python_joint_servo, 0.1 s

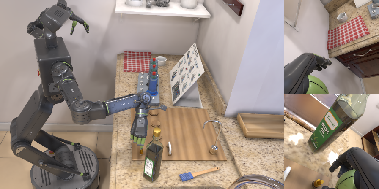R joints 112 89 -111 94 57 -110 116, 318 -636 84, 0 -1 -100, -48 -88 1, 20, tips 15 22 125, 15 71 126, 6 43 74, -10 40 66, -21 39 60. L joints 112 108 -62 131 103 -97 26, 259 403 251, 0 -1 -100, -100 0 0, 96, tips 15 12 123, 21 -106 124, 4 -106 125, -13 -107 122, -28 -104 102. Torso joints 423. Base. Camera -106 -1470 1022, 36 74 -57, 92 -39 7
right.servo_j([1.954, 1.562, -1.932, 1.636, 0.997, -1.926, 2.031])
right.gripper.move(0.020)
right.move_thumb(0.015, 0.022, 0.125)
right.move_index(0.015, 0.071, 0.126)
right.move_middle(0.006, 0.043, 0.074)
right.move_ring(-0.010, 0.040, 0.066)
right.move_little(-0.021, 0.039, 0.060)
left.servo_j([1.952, 1.878, -1.079, 2.291, 1.791, -1.693, 0.452])
left.gripper.move(0.096)
left.move_thumb(0.015, 0.012, 0.123)
left.move_index(0.021, -0.106, 0.124)
left.move_middle(0.004, -0.106, 0.125)
left.move_ring(-0.013, -0.107, 0.122)
left.move_little(-0.028, -0.104, 0.102)
torso.move(0.423)
base.move(0.000, 0.000, 0.000)

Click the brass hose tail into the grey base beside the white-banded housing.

right.servo_j([1.934, 1.560, -1.941, 1.634, 1.009, -1.895, 2.061])
right.gripper.move(0.014)
right.move_thumb(0.015, 0.028, 0.125)
right.move_index(0.015, 0.065, 0.126)
right.move_little(-0.022, 0.039, 0.059)
